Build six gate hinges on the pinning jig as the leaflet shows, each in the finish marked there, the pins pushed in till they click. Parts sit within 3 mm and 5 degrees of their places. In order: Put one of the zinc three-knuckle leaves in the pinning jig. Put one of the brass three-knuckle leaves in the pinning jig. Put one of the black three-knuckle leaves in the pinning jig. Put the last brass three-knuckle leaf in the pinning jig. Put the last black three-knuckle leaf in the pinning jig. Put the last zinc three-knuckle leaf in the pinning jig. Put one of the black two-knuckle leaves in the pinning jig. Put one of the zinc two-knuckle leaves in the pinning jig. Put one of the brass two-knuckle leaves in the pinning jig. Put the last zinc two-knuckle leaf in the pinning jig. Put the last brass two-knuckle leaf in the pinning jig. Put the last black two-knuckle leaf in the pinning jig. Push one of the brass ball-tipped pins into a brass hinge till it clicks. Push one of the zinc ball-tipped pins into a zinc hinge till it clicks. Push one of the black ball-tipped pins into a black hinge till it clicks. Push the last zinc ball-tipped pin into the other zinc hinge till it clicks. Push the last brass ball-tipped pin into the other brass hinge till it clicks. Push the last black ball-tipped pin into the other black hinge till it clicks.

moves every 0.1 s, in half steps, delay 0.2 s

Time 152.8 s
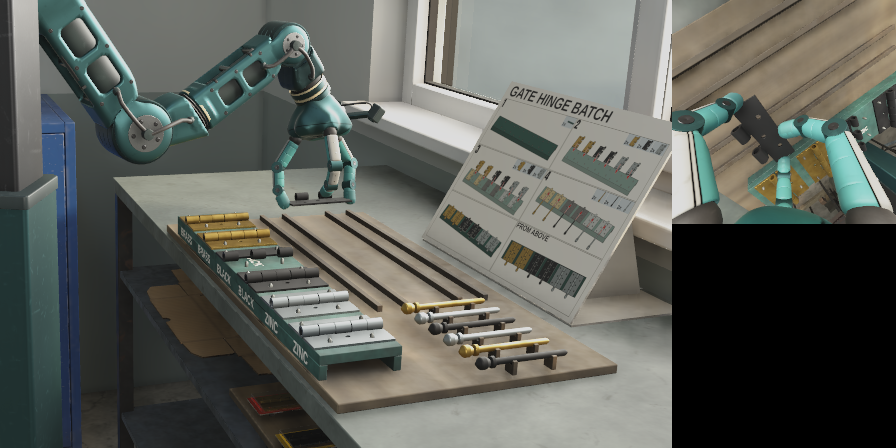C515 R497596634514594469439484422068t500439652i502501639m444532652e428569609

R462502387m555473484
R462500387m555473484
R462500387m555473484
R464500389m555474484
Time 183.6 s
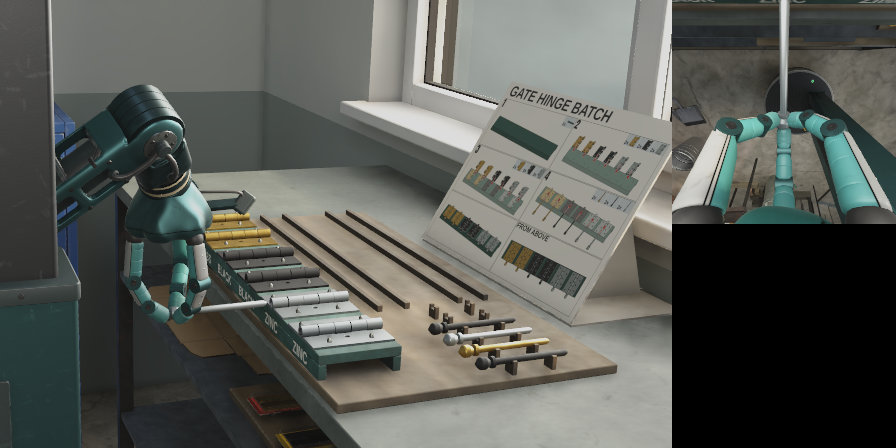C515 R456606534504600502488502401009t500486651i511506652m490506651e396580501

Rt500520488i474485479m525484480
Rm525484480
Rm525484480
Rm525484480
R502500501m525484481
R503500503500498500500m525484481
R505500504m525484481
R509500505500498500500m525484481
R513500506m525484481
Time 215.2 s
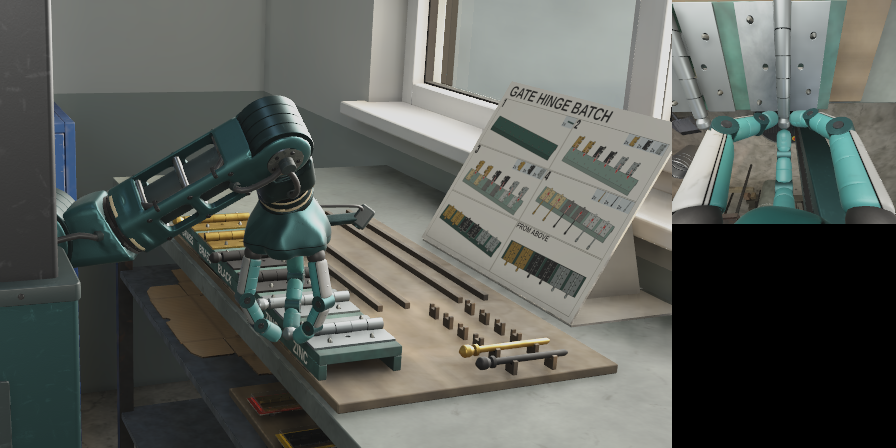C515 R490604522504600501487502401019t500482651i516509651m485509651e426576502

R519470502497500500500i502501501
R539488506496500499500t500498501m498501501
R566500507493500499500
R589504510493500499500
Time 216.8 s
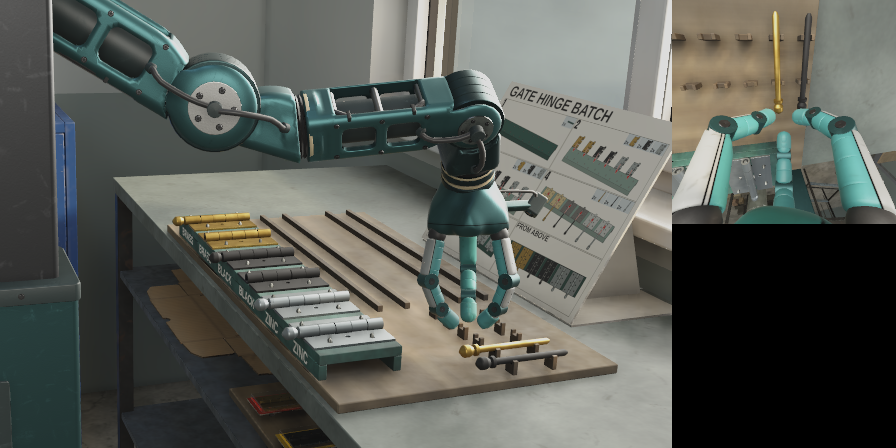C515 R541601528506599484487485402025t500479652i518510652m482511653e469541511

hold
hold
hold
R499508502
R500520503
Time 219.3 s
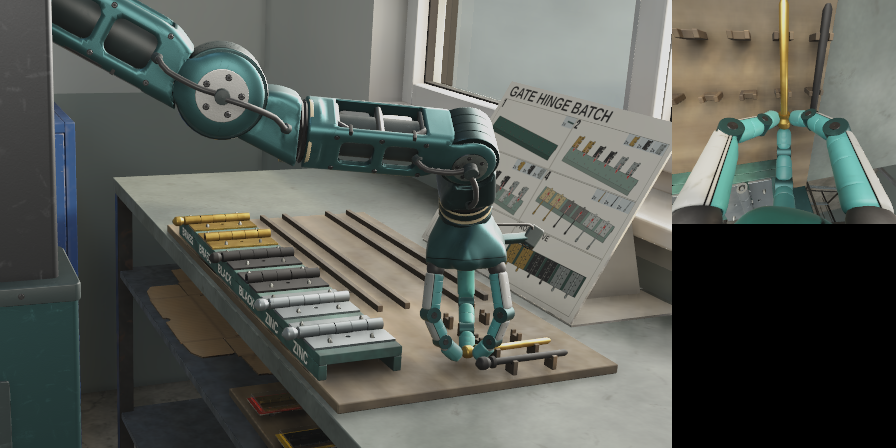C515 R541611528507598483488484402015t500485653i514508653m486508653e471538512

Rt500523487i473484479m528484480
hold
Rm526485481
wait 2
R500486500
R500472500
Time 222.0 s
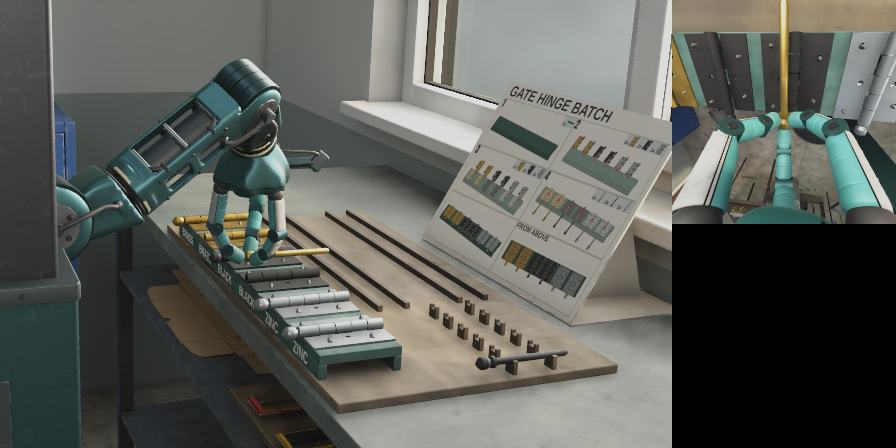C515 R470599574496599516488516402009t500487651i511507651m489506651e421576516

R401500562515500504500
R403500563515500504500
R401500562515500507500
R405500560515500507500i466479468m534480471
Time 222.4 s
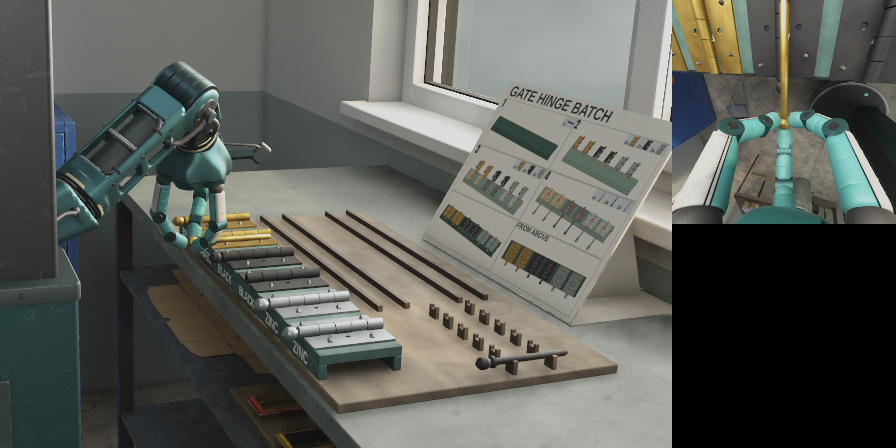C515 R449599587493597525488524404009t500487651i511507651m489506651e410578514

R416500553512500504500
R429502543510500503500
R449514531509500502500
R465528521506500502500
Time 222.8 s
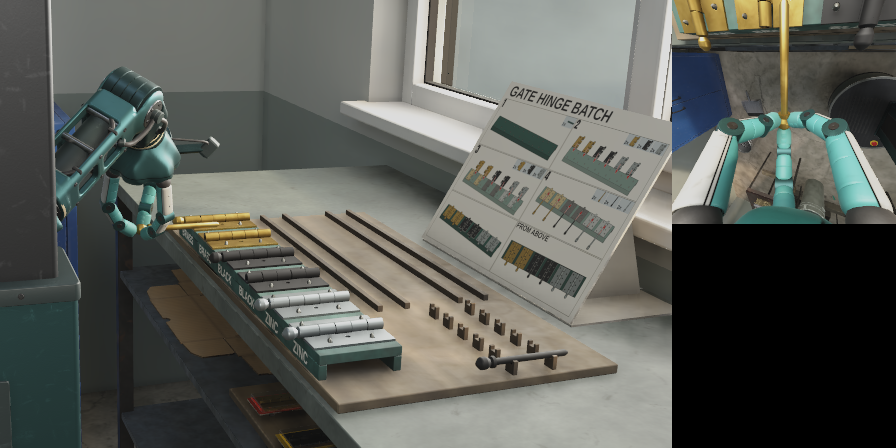C515 R433599598490594532487531406009t500487651i511507651m489506651e405579513

R483534512
R495532503t500524484i471482475m529483478
R500518500t500521487i474484480m524486483
Ri474484480
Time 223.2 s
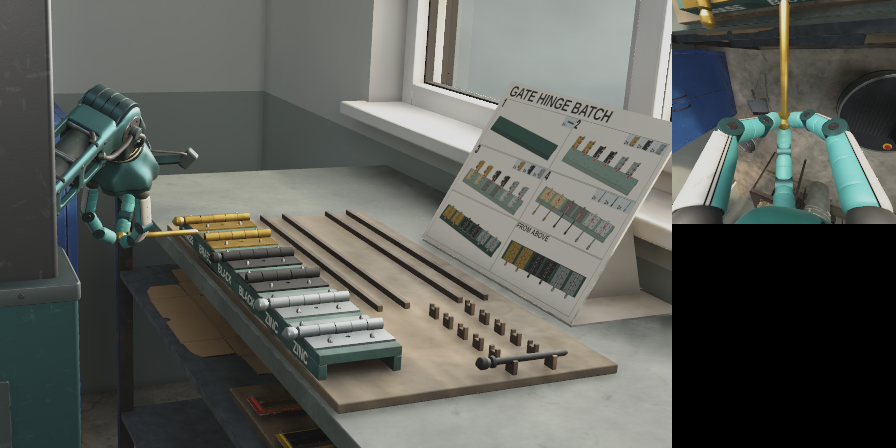C515 R427605602489593535486533407009t500487651i511507651m489506651e402580510

R500500500i474484480
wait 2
R503500503501500498500
R506500505501502498500
R511500506i474484479
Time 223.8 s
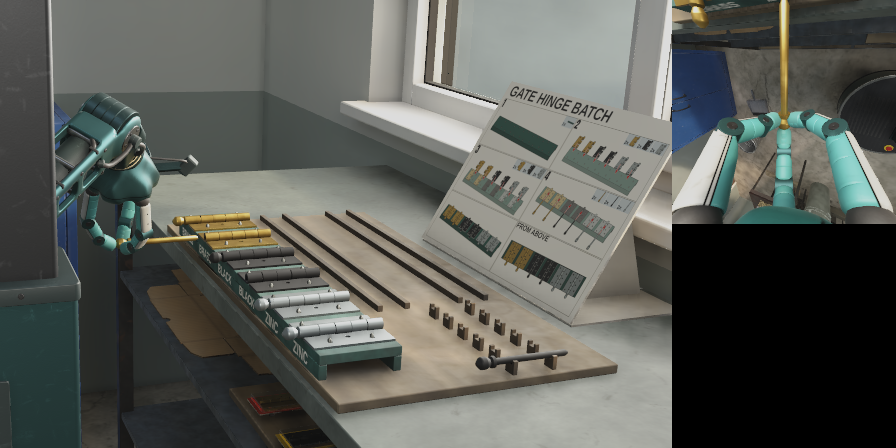C515 R427606602489593535486534407009t500487651i512507651m489506651e402580510

R513500506i474484479
R516500505i474484479
R515498507i474484479
Ri474484479
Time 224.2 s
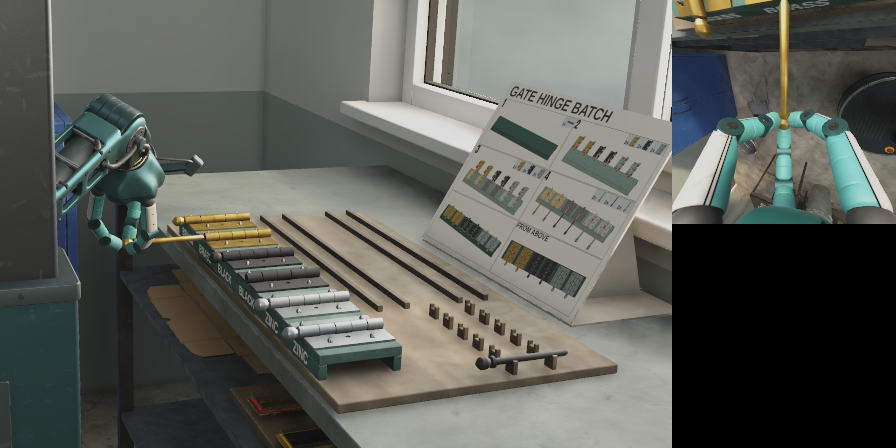C515 R430606603489593536486534407009t500487651i512507651m489506651e403580511

Ri474484479
Ri474483479
Ri474483479
R503500500i474483479
R510500503i474483479m524486483
R519500508i474483479
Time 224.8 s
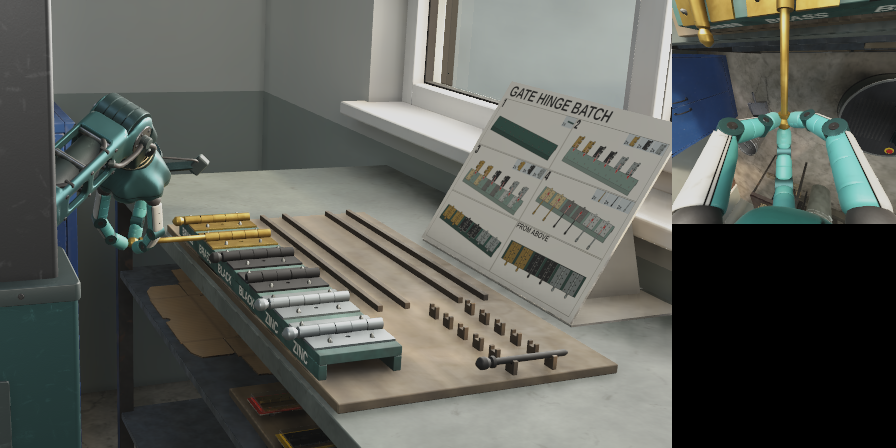C515 R431606603489593536486534407009t500487651i512507651m489506651e404579512

R524498512494500498500i474483479
R524498514488500496500i474483479
R526498516483500492500i474483479
R529498515479500491500t500524485i471482475m528484480
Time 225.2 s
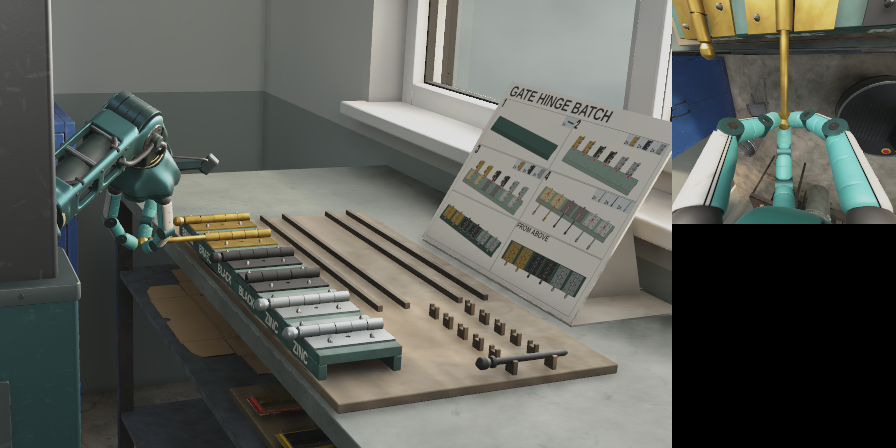C515 R435606605490594533486532406009t500487651i512507651m489506651e405579515

R532498518478500490500t500527482i468480471m531482476
R532498518476500488500t500529480i465478467m534480472
R536498519477502487500i466479467m534480471
R538498520479502488500i466479467
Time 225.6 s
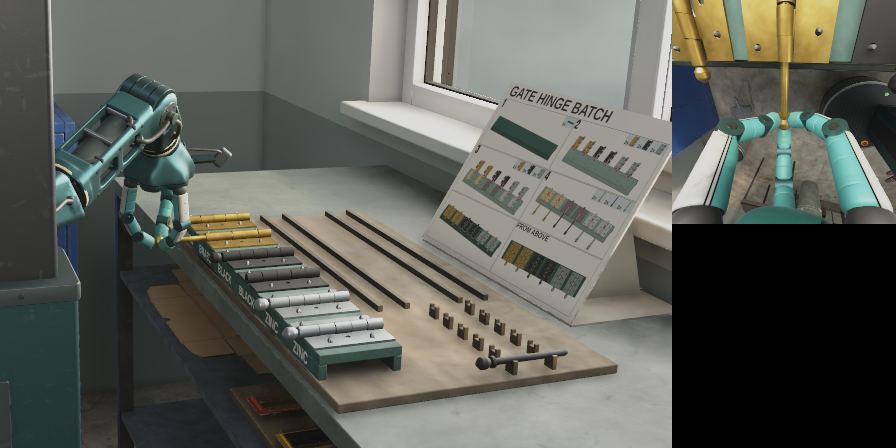C515 R441606608497598517488517402009t500488651i511507651m489506652e411575527

R542498524482500491500i466479467
R541498523485500490500i466479467
R542498521i466479467
R543498520498500496500i466479467
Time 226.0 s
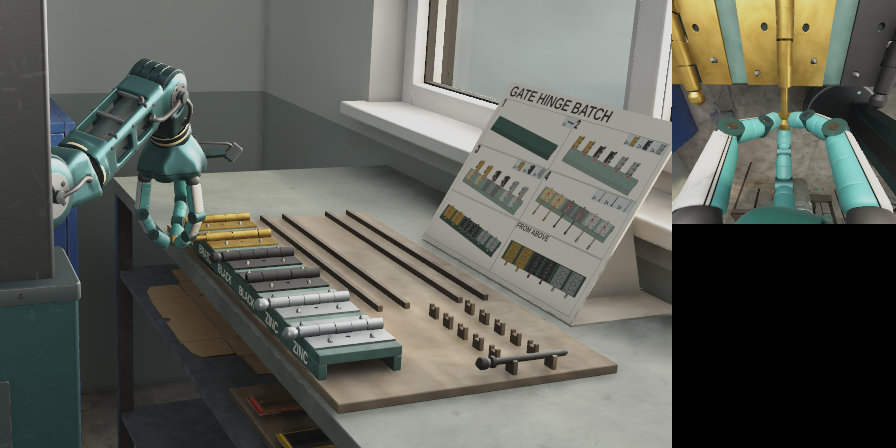C515 R446606611502600503488503401009t500488651i511506651m489506652e415571536

R542498518i466479467
R537498517i466479467
R526498513i466479467
Ri466479467
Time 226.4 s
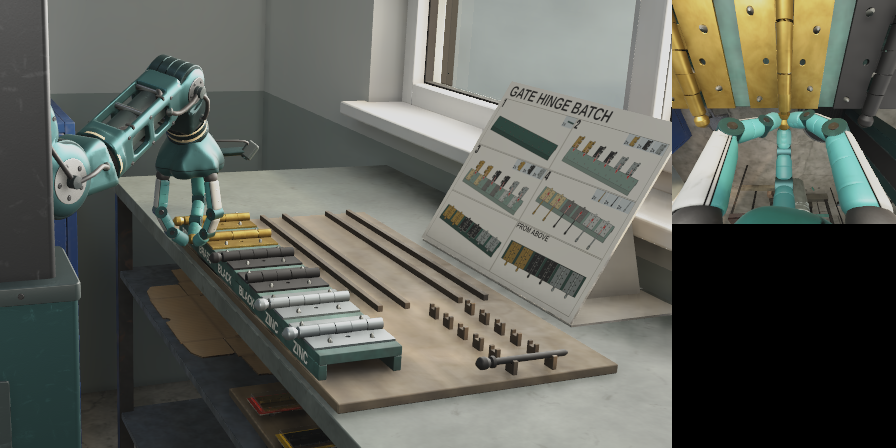C515 R452606613503600501488501401009t500488651i511506651m489506652e419568540

R507498503i466480470m536479468
R499498502
R496498499
R494498498
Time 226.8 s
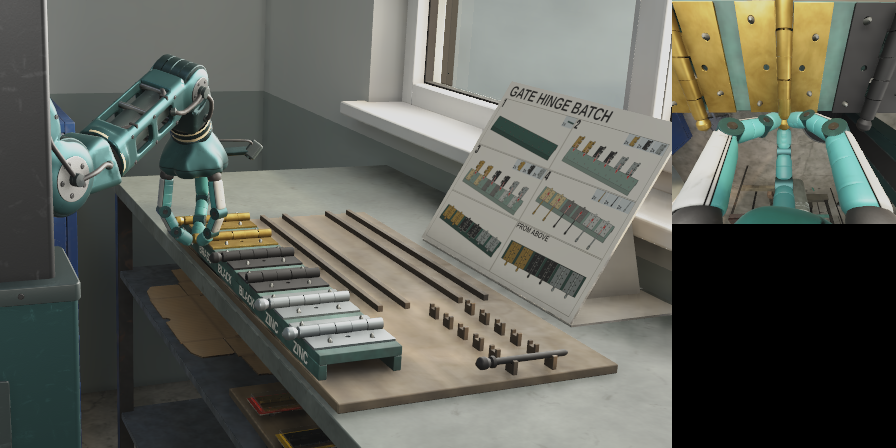C515 R452606613504600501488502401009t500488651i511507651m489506651e418569540

R494498498
hold
hold
hold
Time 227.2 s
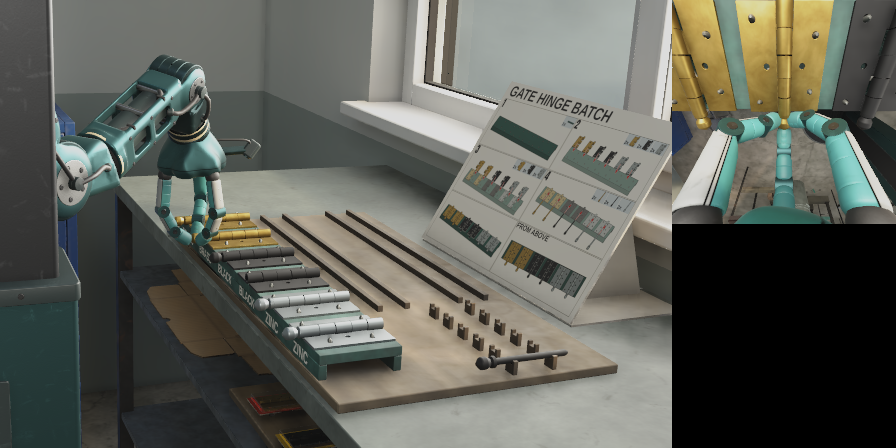C515 R452606613504600502488502401009t500487651i512507651m489506651e418569539

hold
Ri465480468
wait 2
R500500500t500516491i480488487m520489487
R502500501t500500501i499500500m501500500
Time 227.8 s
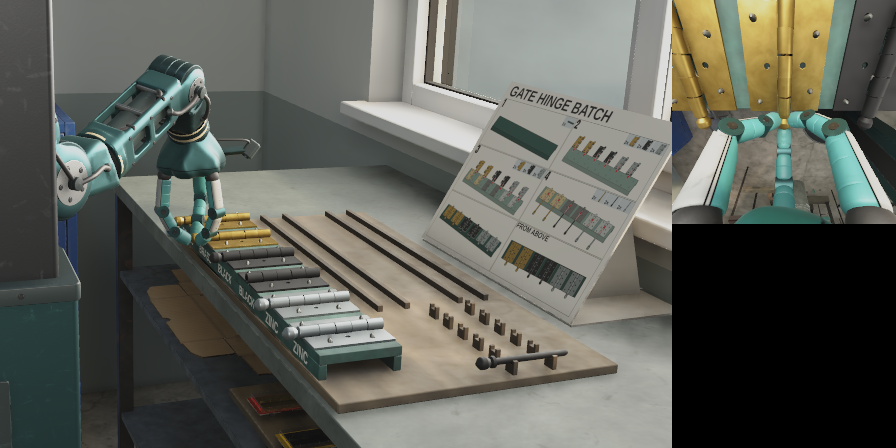C515 R452606613504600502488502401009t500487651i512507651m489506651e418569539

Rt500499500i501500500m499500500
Rt500499499i501501499
Rt500499499i501501499m499500499
R502498501t500498499i501501499m498501499
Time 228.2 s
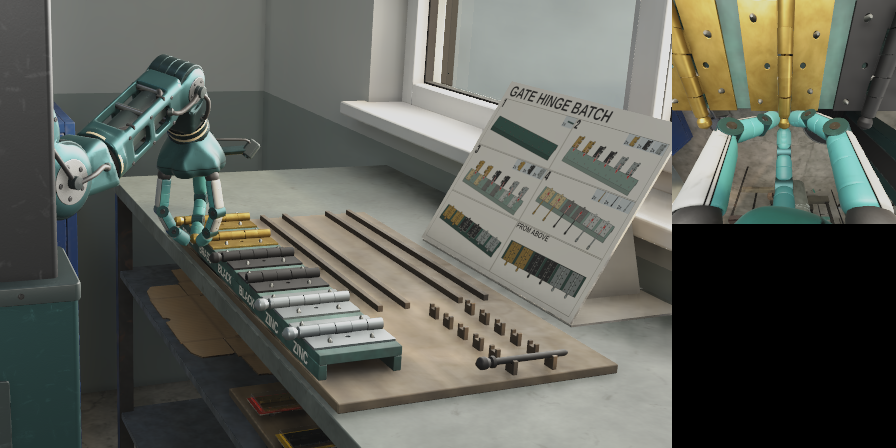C515 R452606613504600502488502401014t500485652i514508652m487507652e418569539

R498488499t500495500i504502500m495503500
R494476498i505503501m494503501
R494466495t500497501i503502501m496502501
R498462493
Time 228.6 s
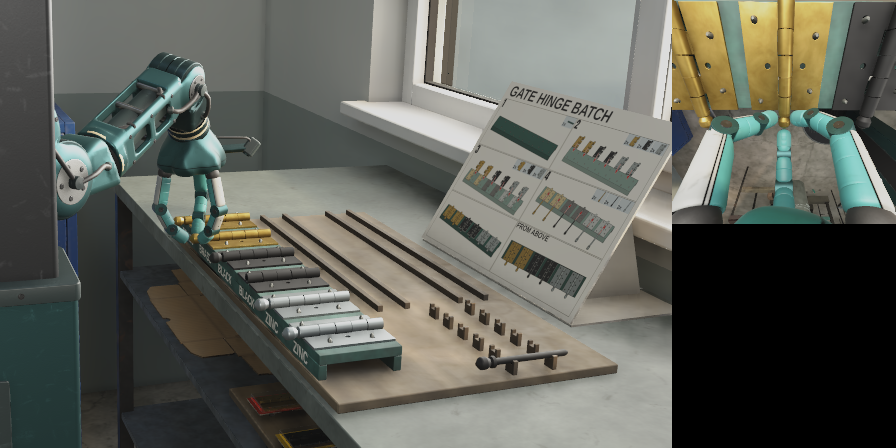C515 R451603613504600502488502401022t500480651i517510652m483510652e418569539

R513470484498500499500
R527486473496500499500t500499500
R546498455494500501500
R560502441494500501500
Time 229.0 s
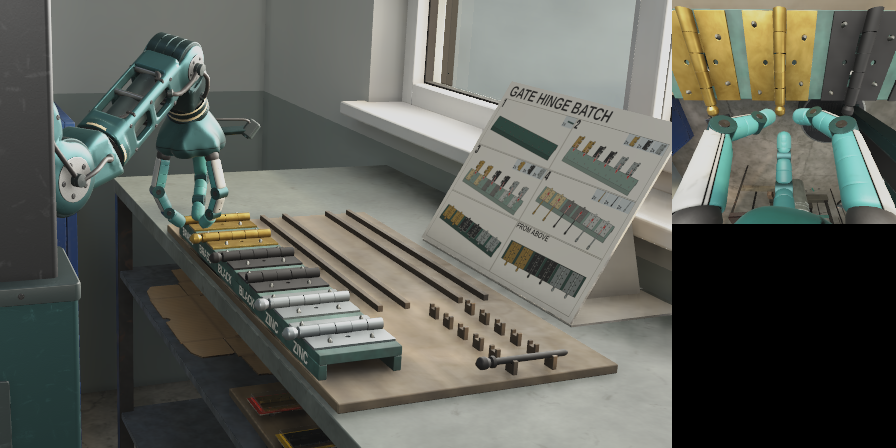C515 R453598611505600501488502401025t500479652i518511652m482510652e418568540

R573504428494500498500
R577502423493500497500
R580502420491500498500
R581504422491500498500
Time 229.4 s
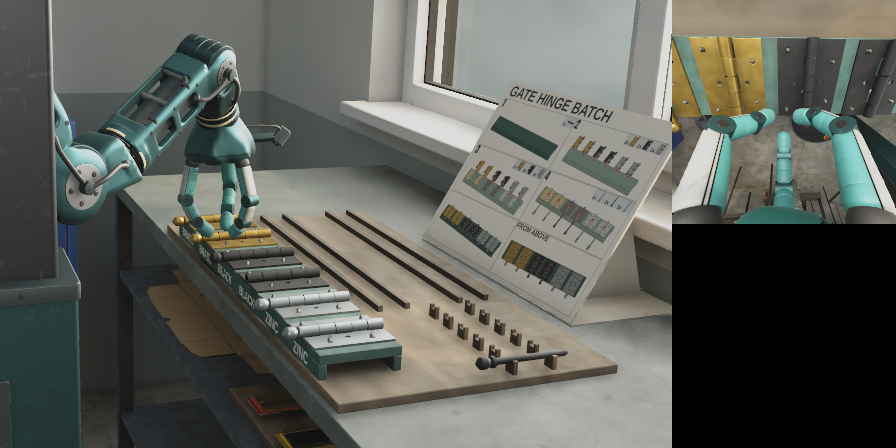C515 R467598596506600497488498401026t500479652i518511652m482510652e424569534

R581504422491500498500
R581504422493500497500
R581502422493500497500
R580504420491502498500
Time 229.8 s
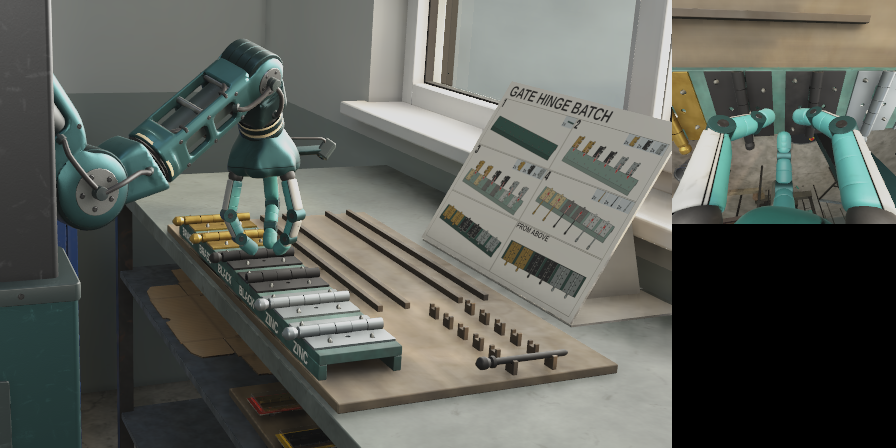C515 R484599580507599492488492401026t500479652i518511652m482510652e432568529

R580502423491502498500
R581502422493500497500
R581502422493500497500
R581502422491500498500
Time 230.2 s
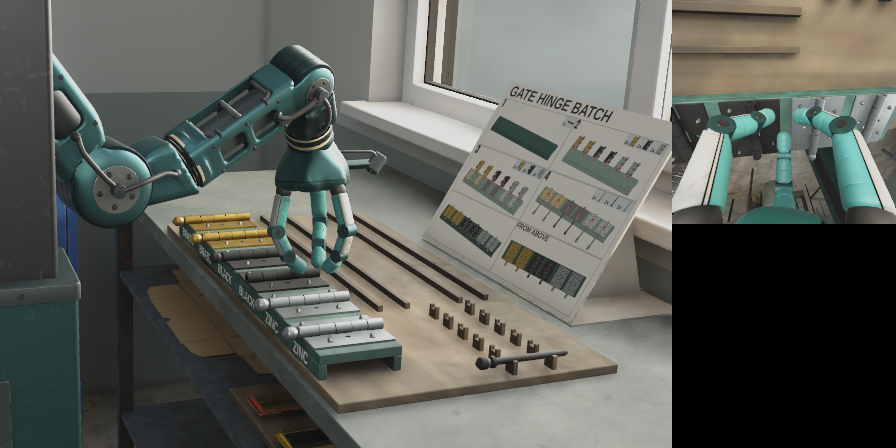C515 R501600564508599486487487402026t500479652i518511652m482510652e440565525

R581502422491500498500
R578504422493500497500
R578504422493500497500
R581502422493500497500
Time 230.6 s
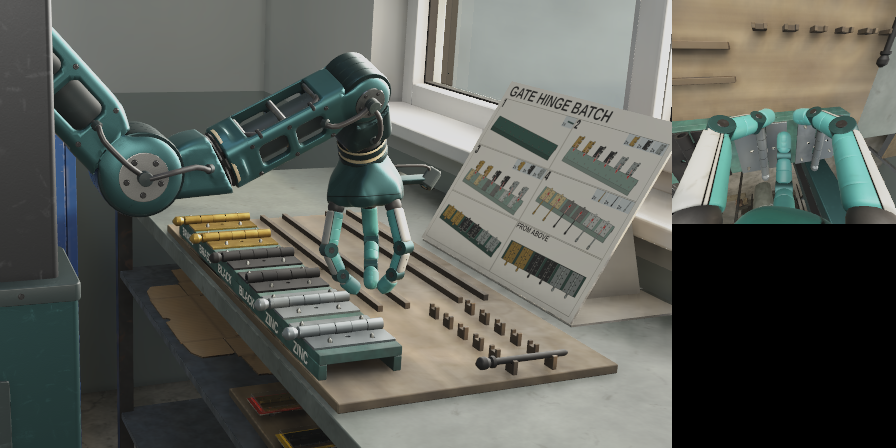C515 R517600547509598481487482402026t500479652i518511652m482510652e450560520

R581502422493500497500
R578502422493500497500
R573502428493500497500
R567502436493500497500
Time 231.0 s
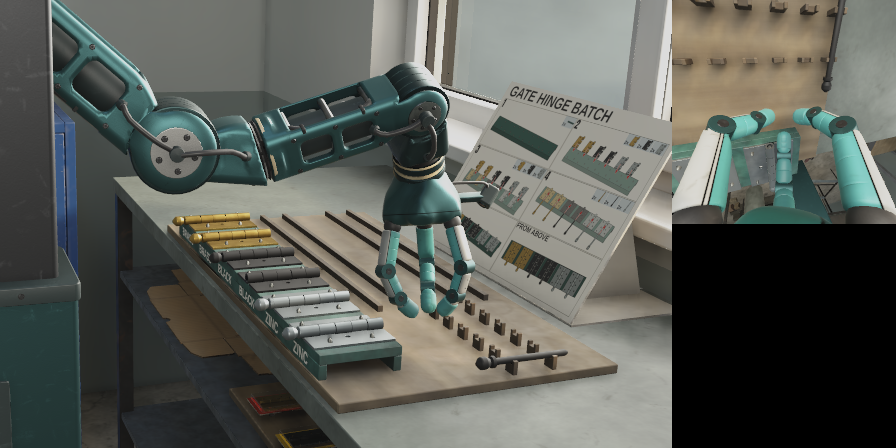C515 R532601533511597476487478403026t500479652i518511652m482510652e458553516

R548502454
R529500470
R513500487498500499500
hold
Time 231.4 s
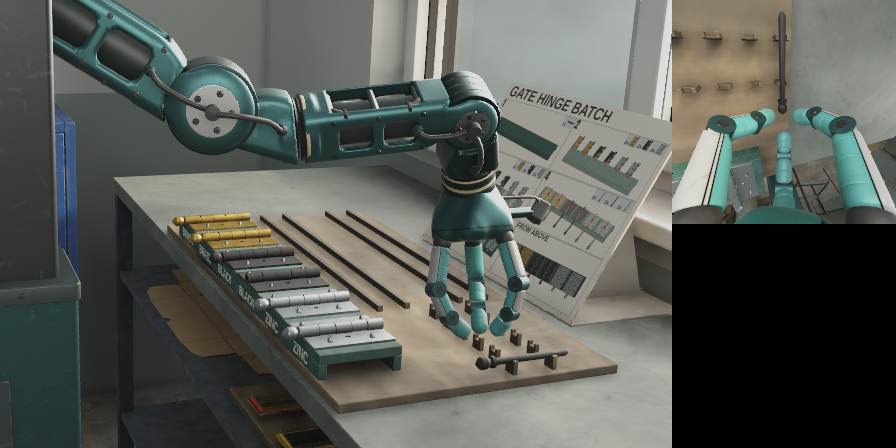C515 R544601521512595472487474404026t500479652i518511652m482510652e469542512

R499500502
hold
hold
hold
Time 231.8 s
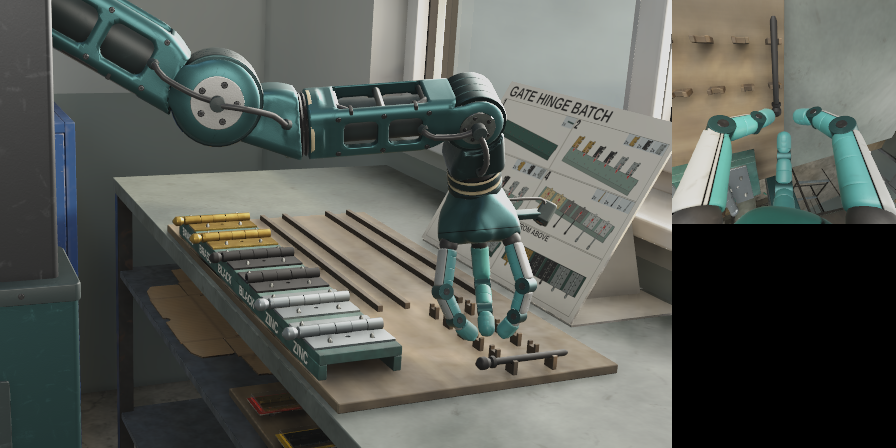C515 R545601520512595472487473405026t500479652i518511652m482510652e470539511

hold
R500508500
R498520499
R498534499
R498540499
R500536500
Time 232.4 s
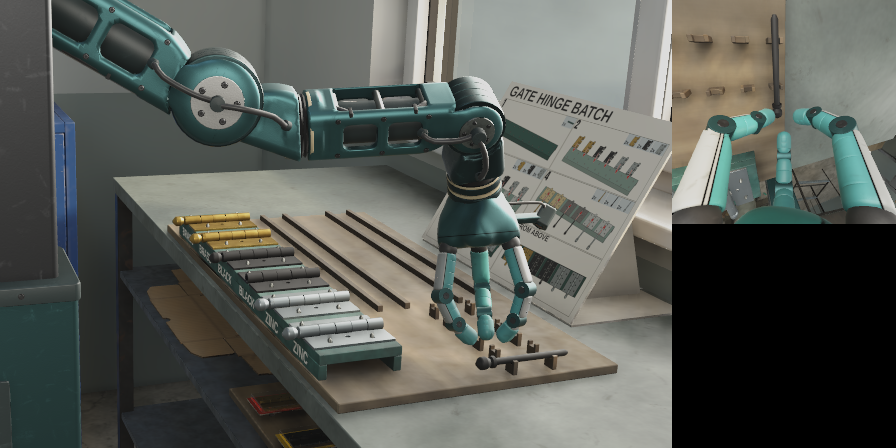C515 R545604520512595472486473405026t500479652i518511652m482510652e470539511

R500526500
hold
hold
hold
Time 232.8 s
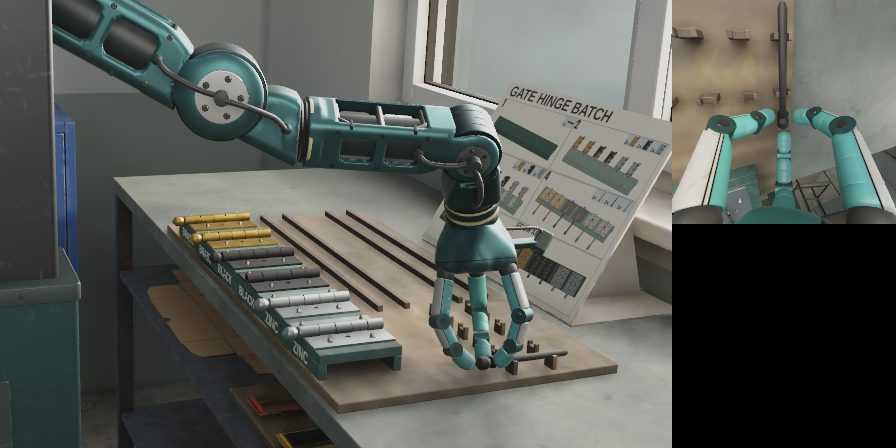C515 R545611520512595472487473405026t500479652i518511652m482510652e471538511

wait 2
Rt500504500i496498500m504498500
hold
Rt500504500i496498500m504498500
Rt500504500i496498500m504498500
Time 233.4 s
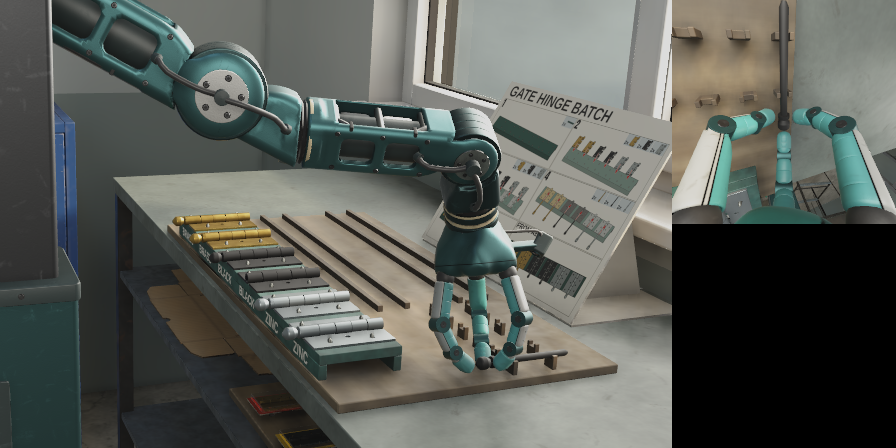C515 R545611520512595472487473405024t500479652i518510652m482510652e471538511

Rt500504500i496498500m504497500
Rt500502500i496498500m501500500
Rt500505498i492496496m508495496
Rt500517490i478487484m523487484
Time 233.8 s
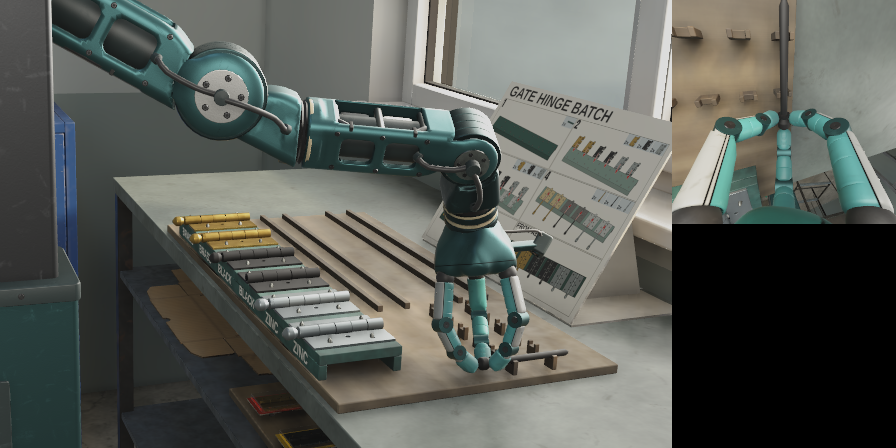C515 R545611520512595472487473405015t500484652i514508653m486508653e471538511

Rt500522487i473484479m528484479
Rm526485480
Ri475485481
hold
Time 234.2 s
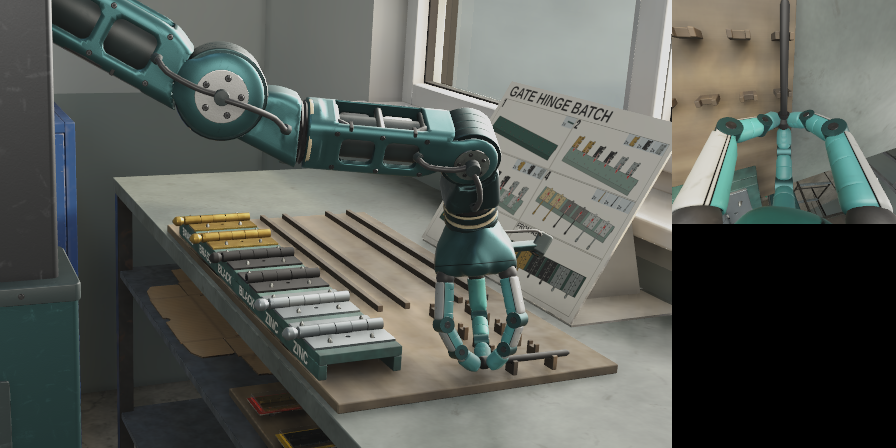C515 R545611520512595472487474405009t500486651i511506651m489506651e471538511

Rm525485481
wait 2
R500488500
R500474500
R497456500
R493446502
R479452506502502501500
R462468515503502503500t500523485i472483477m528483477
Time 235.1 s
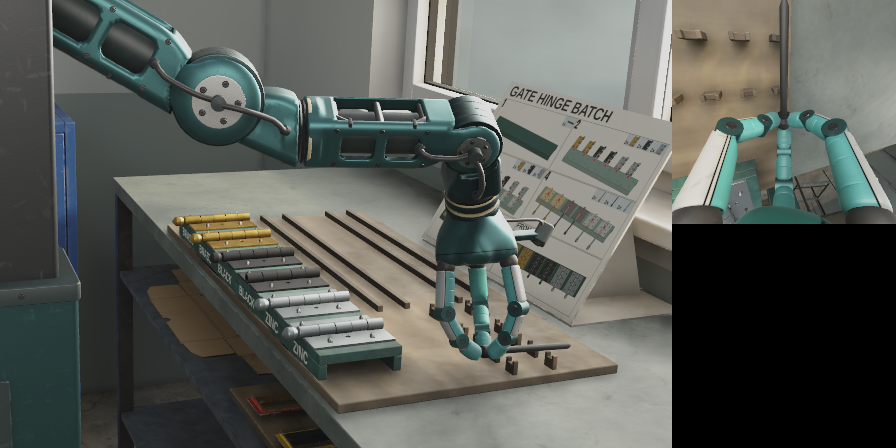C515 R545606520512595472487474404009t500486651i511506651m489506651e470540511

R440484524506500502500t500526483i469482473m531482474
R423494528506500502500t500528481i466480469m534480470
R407500533507500503500
R399500537507500503500
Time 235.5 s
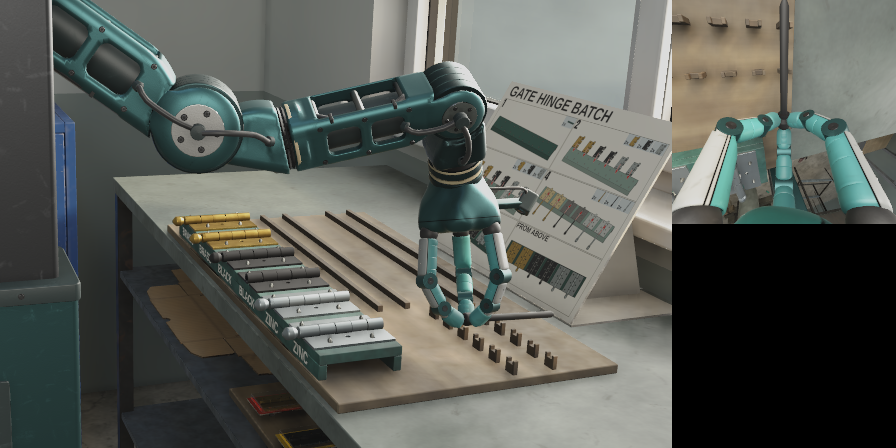C515 R538599523512596474486476404009t500487651i511506651m489506651e464548511

R395500538509500502500
R393500540510500503500
R395500541509500505500
R396500540509500505500
